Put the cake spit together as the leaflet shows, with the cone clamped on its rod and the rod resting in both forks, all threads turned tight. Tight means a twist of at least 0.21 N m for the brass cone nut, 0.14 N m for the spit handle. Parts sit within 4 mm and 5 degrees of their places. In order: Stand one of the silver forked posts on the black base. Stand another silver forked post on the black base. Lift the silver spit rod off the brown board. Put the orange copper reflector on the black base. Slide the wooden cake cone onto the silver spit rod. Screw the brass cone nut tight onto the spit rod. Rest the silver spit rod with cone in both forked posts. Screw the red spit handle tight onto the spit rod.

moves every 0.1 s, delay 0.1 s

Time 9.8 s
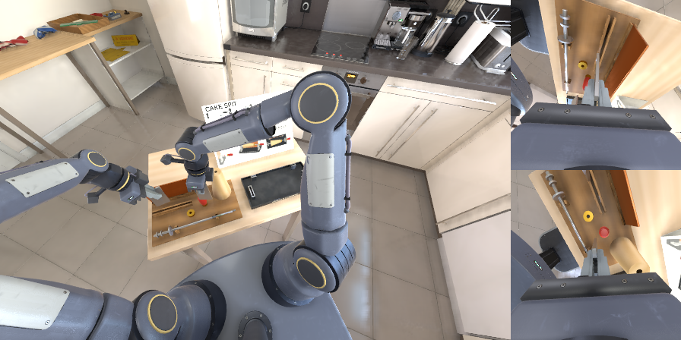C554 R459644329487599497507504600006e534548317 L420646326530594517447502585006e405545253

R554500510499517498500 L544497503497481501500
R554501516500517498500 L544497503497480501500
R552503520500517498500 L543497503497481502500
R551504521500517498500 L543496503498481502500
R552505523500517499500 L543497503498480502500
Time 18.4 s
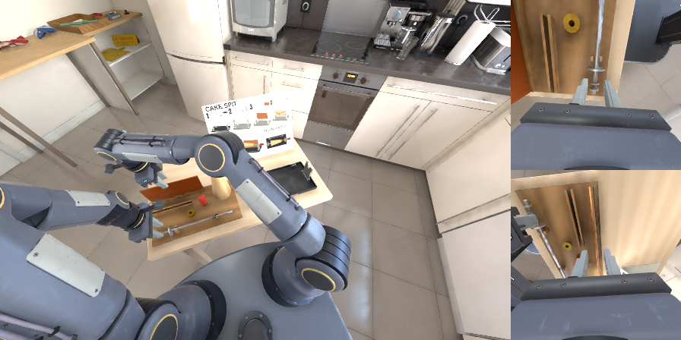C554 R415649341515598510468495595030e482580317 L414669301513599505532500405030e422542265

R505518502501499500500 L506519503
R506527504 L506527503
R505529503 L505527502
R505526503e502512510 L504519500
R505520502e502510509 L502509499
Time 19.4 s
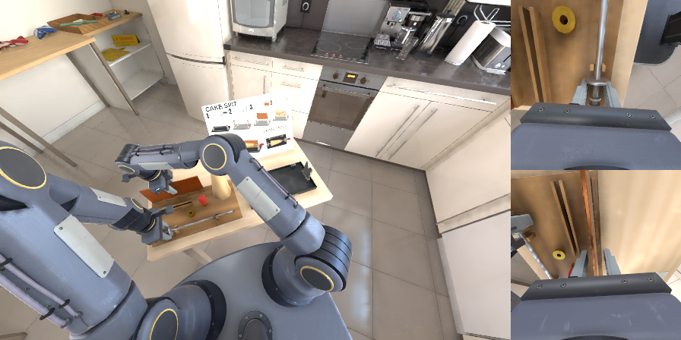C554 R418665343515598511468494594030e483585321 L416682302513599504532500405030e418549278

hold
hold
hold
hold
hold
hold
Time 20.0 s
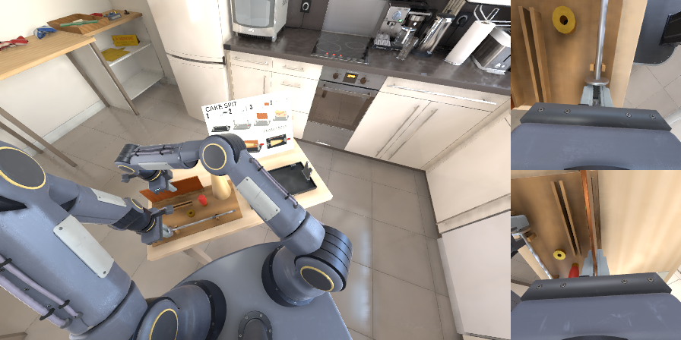C554 R418665343515598511468494595004e483585321 L416682302513599504532500405009e418549278

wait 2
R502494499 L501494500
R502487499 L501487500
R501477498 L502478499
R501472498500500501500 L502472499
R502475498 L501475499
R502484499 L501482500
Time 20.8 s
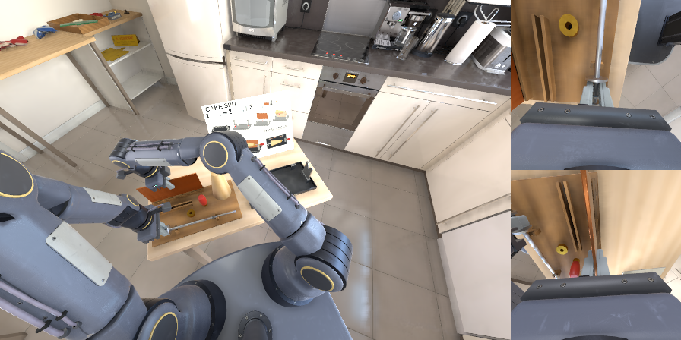C554 R418656342514598511468494594005e485580320 L416673302513599504532500405010e423543269

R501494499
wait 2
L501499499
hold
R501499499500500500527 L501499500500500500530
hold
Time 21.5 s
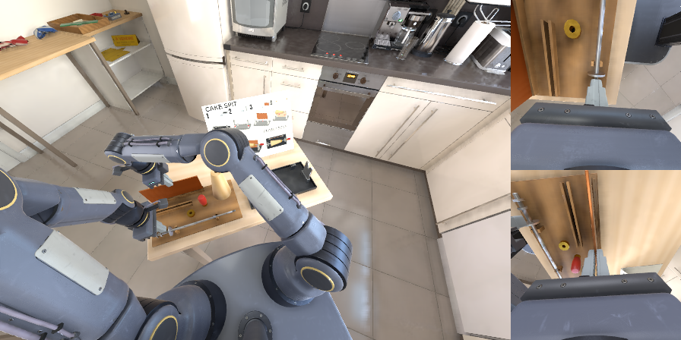C554 R418653342514598511468494594004e485580319 L416670302513599504532500405000e424542267

hold
hold
hold
hold
hold
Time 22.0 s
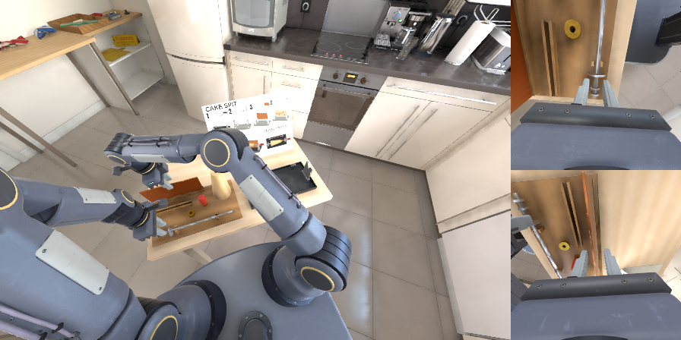C554 R418653342514598511468494594031e485580319 L416670303513599504532500405030e424542267

hold
R501500500 L501500499
R498506499 L498506498
R496513499 L497513497
R498520500 L498520498
R503523502 L502523500
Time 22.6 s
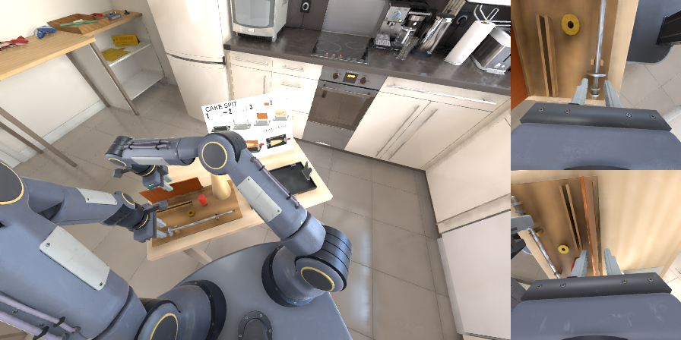C554 R417658342514598511468494594031e483583319 L415675302513599504532500405030e422545272

R505520502 L504521500
R503512501 L503515500
R502505500 L502508500
L501502500
hold
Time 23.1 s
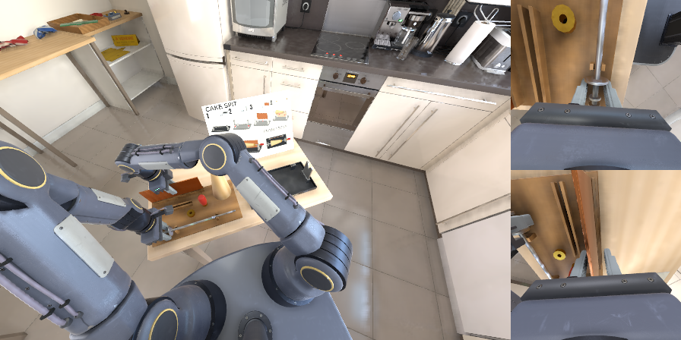C554 R418665343514598511468494594031e483585321 L416682302513599504532500405030e418549278

R501499499500500500469 L501498499500500500470
R501499499
hold
hold
hold
hold
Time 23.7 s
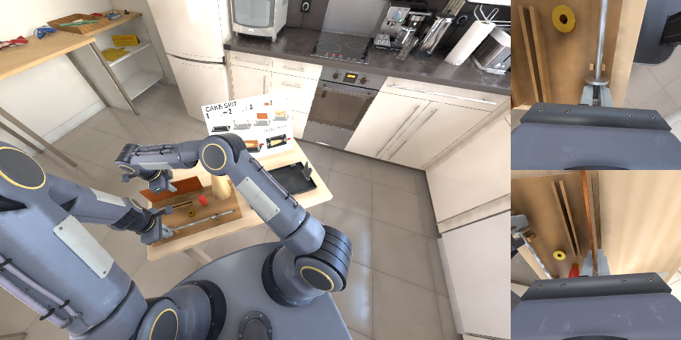C554 R418665343514598511468494595004e483585321 L416682302513599504532500405009e418549277

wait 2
R501494499 L501494500
R501487499 L501488500
R502477499 L501478500
R502472498 L502472499
R501475498 L502474499
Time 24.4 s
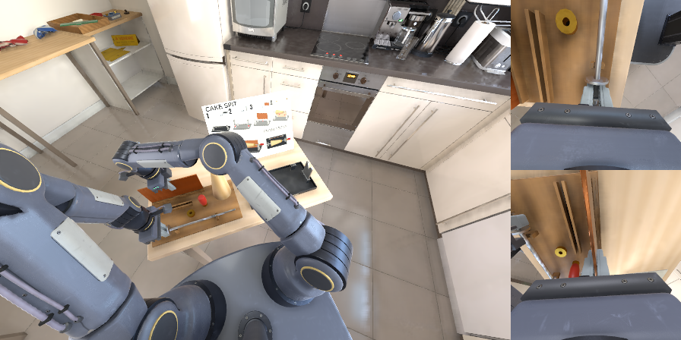C555 R418659343514598511468494594004e484581320 L416676302513599504532500405009e423544271

R501482498 L501482499
L501491500
R501497500 L501496500
hold
hold
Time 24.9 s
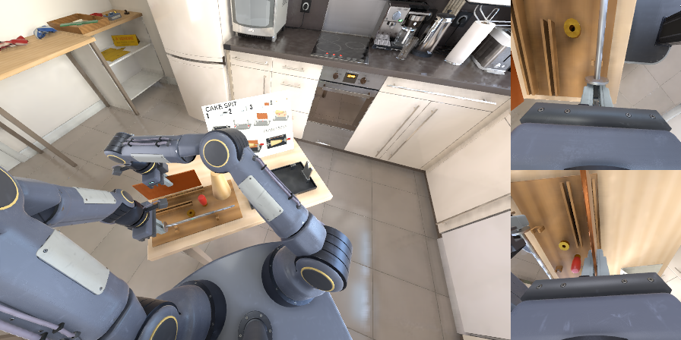C554 R418653342514598511468494594004e485580319 L416670302512599504532500405009e425542267

R505496510 L500499499502500496500
R512494521 L497499499503500493500
R525493530499500500500 L494498498504500490500
R538494530 L493498498504500488500
R548495526499500501500 L492497497505500487500
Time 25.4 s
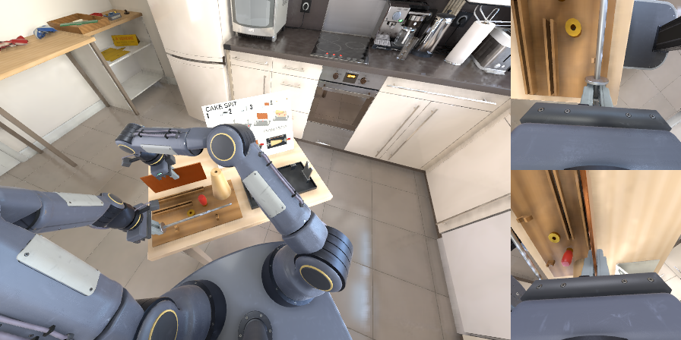C554 R427652353514598510467495594004e492577324 L414670301525596508531500405009e416544264

R554496522e546480521 L491497497505500487500
R557497520499501500500 L491497497505500487500
R557498519 L491497497505500486500
R556498519499500500500 L491497497505499486500
R556497519499500500500 L491497496505499487500
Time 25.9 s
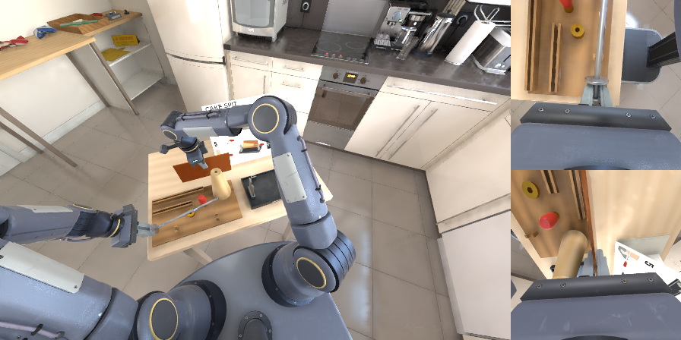C555 R455651364513599508468496595004e516567332 L408669300548586516532500405009e403549261

R557497519499500500500 L491497496505500487500
R556497519499500500500 L491497497505500487500
R557497519499500500500 L491497497504500486500
R556498518499500500500 L491497497504500486500
R556498514499500500500 L490497496505500487500
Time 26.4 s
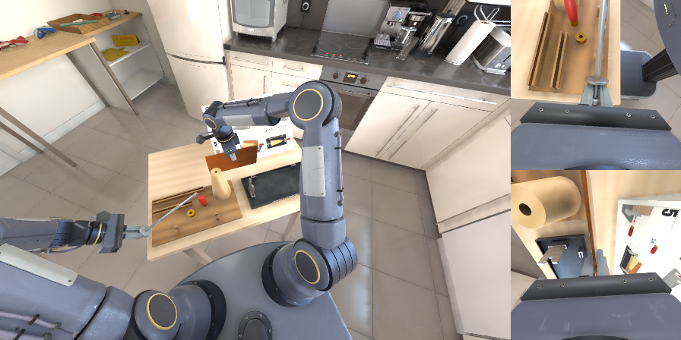C555 R484651373513599507468498595004e538561331 L403668299567571522532500405009e393557263

R557497510 L490497496505500487500
R557497503499500500500e537492489 L491496496505500487500
R558497498 L491496496505500487500
R559498495499501500500 L491497497504500488500
R555499494499501500500 L492497497503500490500
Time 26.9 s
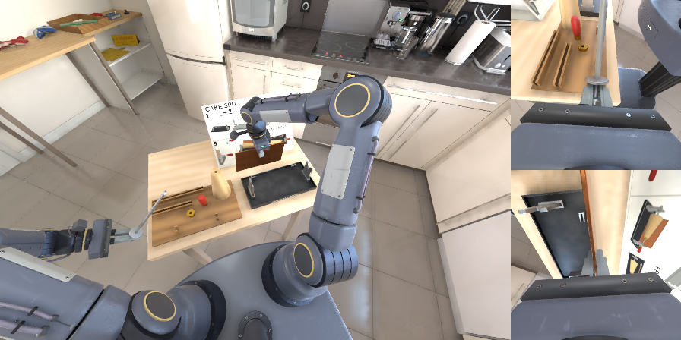C555 R514650375513599505468499595004e557555324 L397666297581551527532500405009e383568263

R538508495499500500500 L496498498502500494500
R522514497
R509511498
hold
R500499499
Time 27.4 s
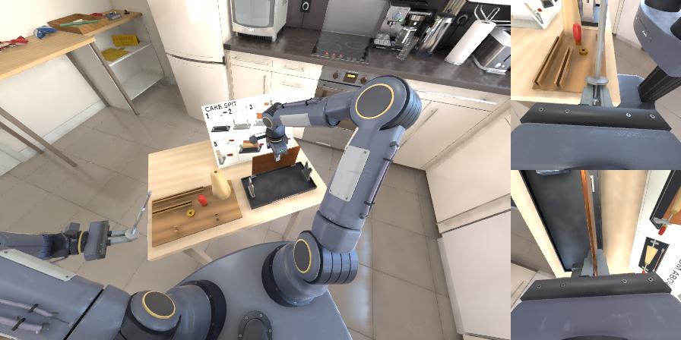C555 R526654374513599504468500595004e562554321 L396666297584547528532500405009e381570263

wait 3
R500499499
R499500499
R499503499
R500506499
R502504499
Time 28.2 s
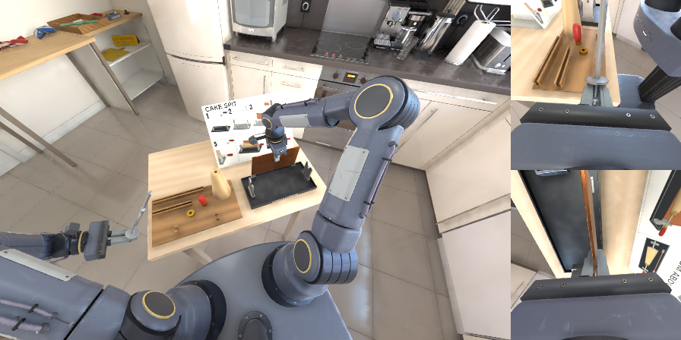C554 R525656374513599504468500595004e561555322 L396666297584547528532500405009e381570263

R503501500500500499500
R502501500500500498500
R499504499501500497500
R499509499501500497500
R499514499
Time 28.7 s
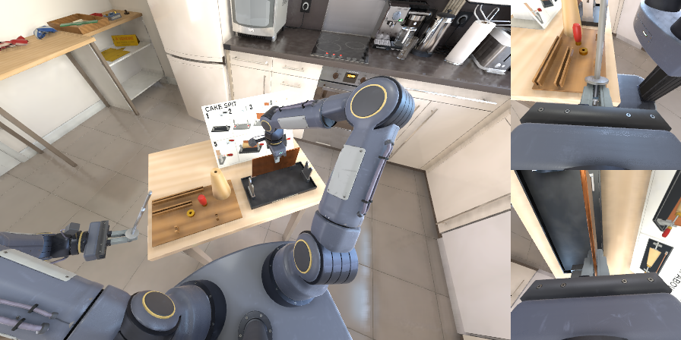C554 R525658374516599505468501595004e560556324 L396666297584547528532500405009e381570263

R500517499
R500516498
R500509499
hold
R500501499
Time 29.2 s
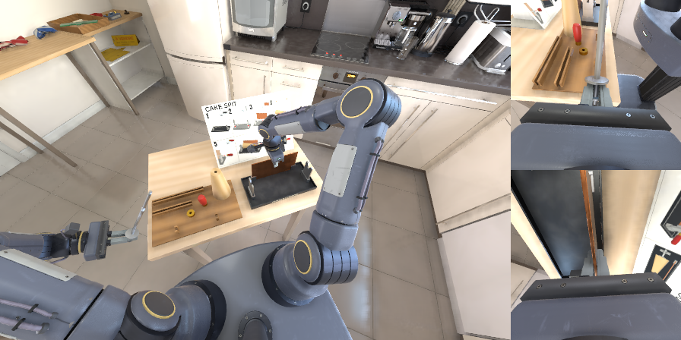C554 R525665374517598505468501595004e558559327 L396666297584547528532500405009e381570263

hold
R500502499500500500526
hold
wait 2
R501500499
hold
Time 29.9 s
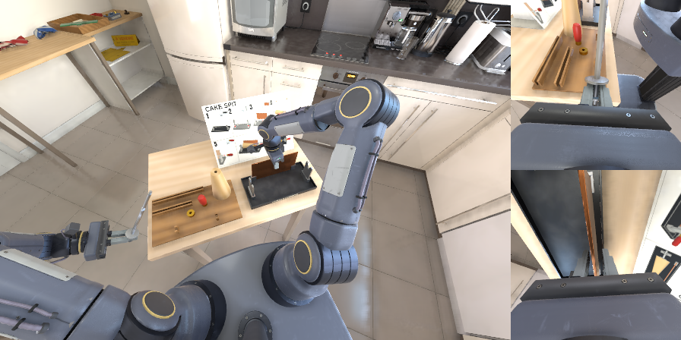C555 R525666374517598504468501595030e558559327 L396666297584547528532500405009e381570263

R501497499
R499488499
R497476498
R494463496501501501500
R491457494502503501540
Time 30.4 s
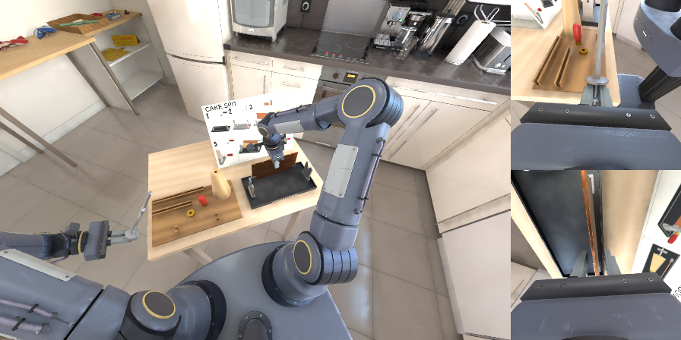C555 R524659373517598505468501595030e559555323 L396666297584547528532500405009e381570263

R488465490504507503540
R485479486505511505540
R484489483507514506540
R484493482508515507540
R484495481509516507534
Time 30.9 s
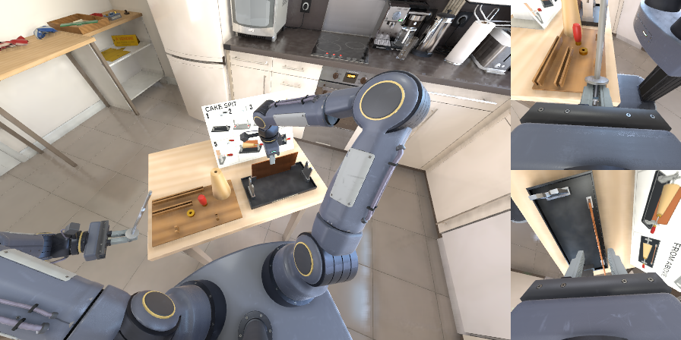C554 R516646367511599512485490598059e559548313 L396666297584547528532500405009e381570263

R484495481508516507500
R483495481508516507500
R483494481508516508500
R484494481508516508500
R484494481508516509500
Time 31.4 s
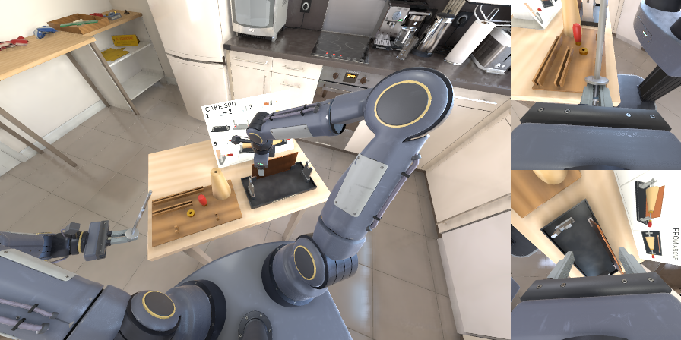C554 R507644358503597525516475596085e558543304 L396666297584547528532500405009e381570264

R484494481507515509500
R483494480506515510500
R483494481506515511500
R484494481506515512500
R484494481506515512500
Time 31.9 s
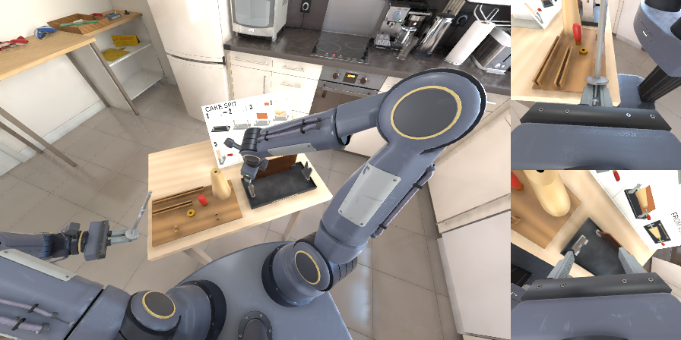C554 R498641348495593537546469583085e557539298 L396666297584547528532500405009e381570264

R483495481505515512500
R482495483505515512500
R482495485505514512500
R481497486505514513500
R480498487504514513500
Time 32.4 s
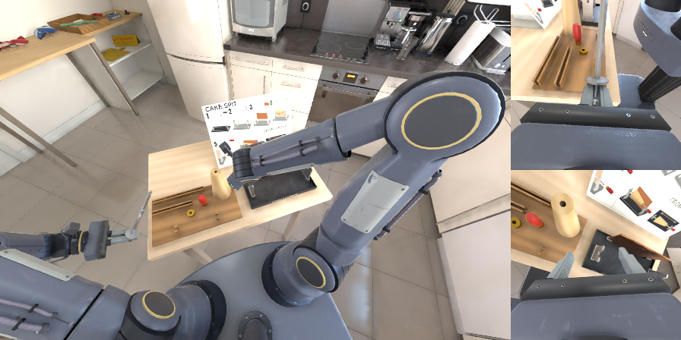C554 R488638340488587548571474565085e554538295 L396666297584547528532500405009e381570264

R478499489504514513500e483501509
R478499491504514513500
R477500493504513514500
R476501494504513514500
R476505499504512514500
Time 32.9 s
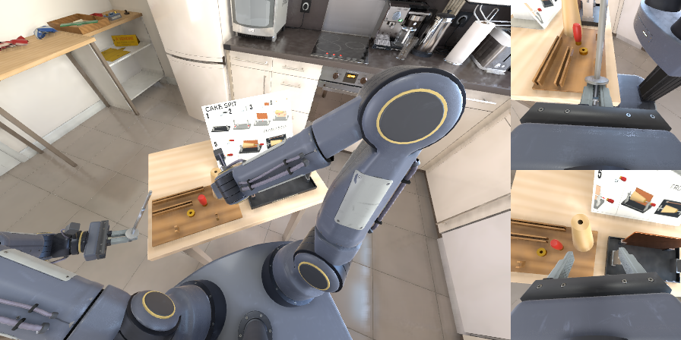C554 R476638335481579559589489544085e543539300 L396666297584547528532500405009e381570264

R478509504503510512500
R485513509502506508500
R492514511501503504500
R497510508 L501498500
hold
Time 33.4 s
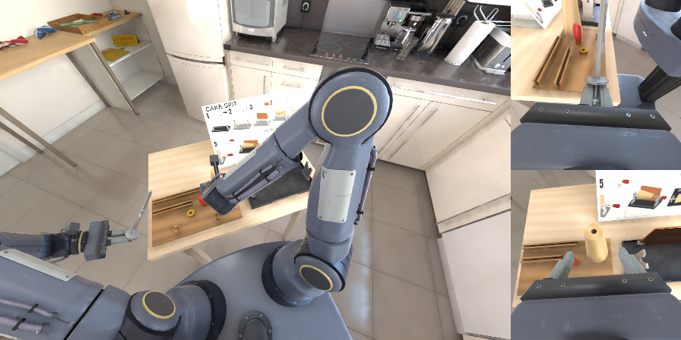C554 R467644339478573565595500532085e531542306 L396666297584547528532500405009e381570264

hold
hold
R499504503
R497510508
R496516513
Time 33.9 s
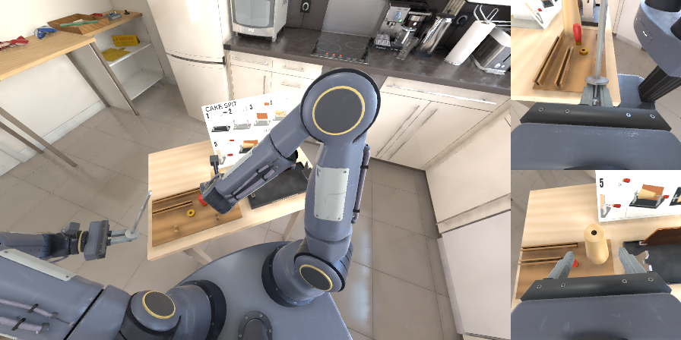C554 R467646340478573565595500532085e529543308 L396666297584547528532500405009e381570264

R496519517
R496520518
R495519516
R496516513
R498510509
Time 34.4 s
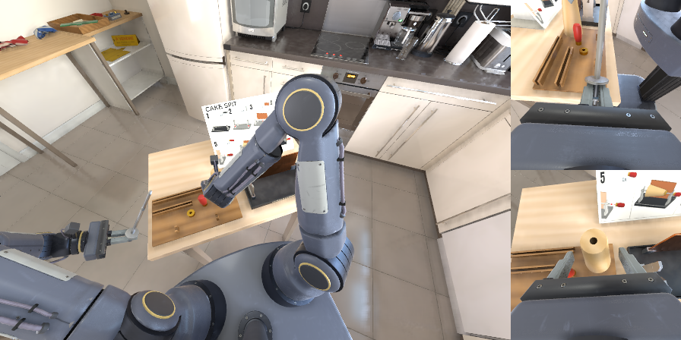C554 R464656348478573565595500532085e522550316 L396666297584547528532500405009e382570264

R500504505
hold
hold
R501499499500499500460
R501499499500499500460
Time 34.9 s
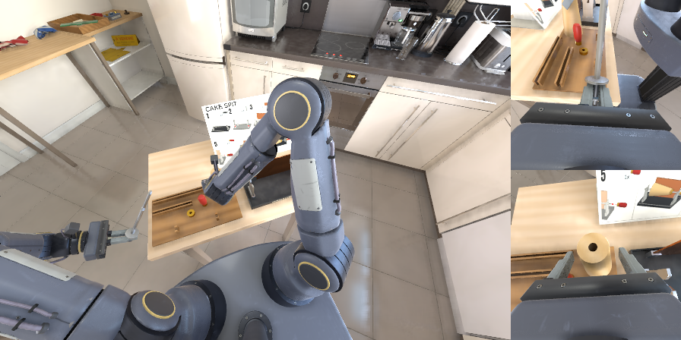C554 R463658350478573564595500532085e521551317 L396666297584547528532500405009e382570264

R501499499500500500460
hold
R501500499500500500460
R501500500500500500460
R501500500500500500490
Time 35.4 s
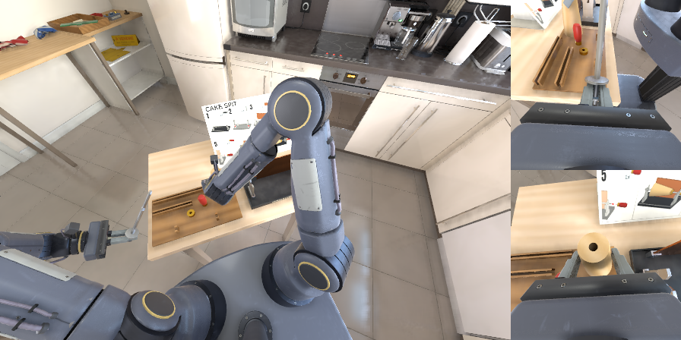C554 R463658350478573564595500532058e521550317 L396666297584547528532500405009e381570264

R501500500500500500490
R501500500500500500490
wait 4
R501491500
R501481500
R500468499
R501461498
R501464499
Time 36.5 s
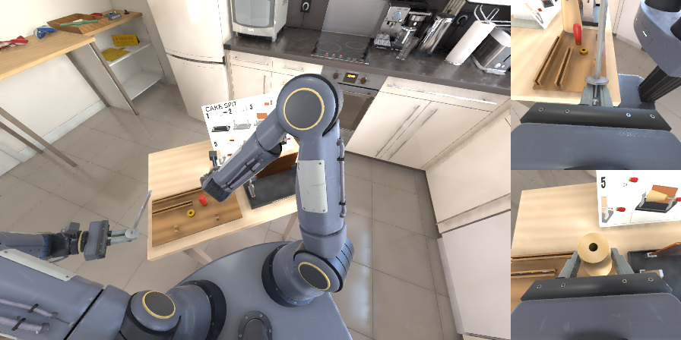C554 R463649350478574564595500532058e529545311 L396666297584547528532500405009e382570263

R501474500
R501485500
hold
hold
hold
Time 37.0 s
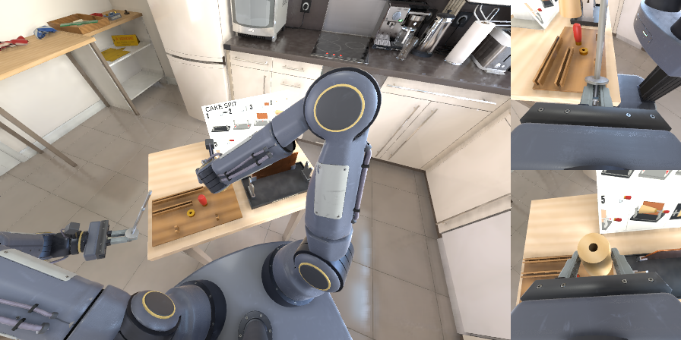C554 R463640350478574564595500532058e533543308 L396666297584547528532500405009e381570264

hold
R501486498500500501500
R500472495499500503500
R499458487498500508500
R499453481496500512500
R498451477495500514500
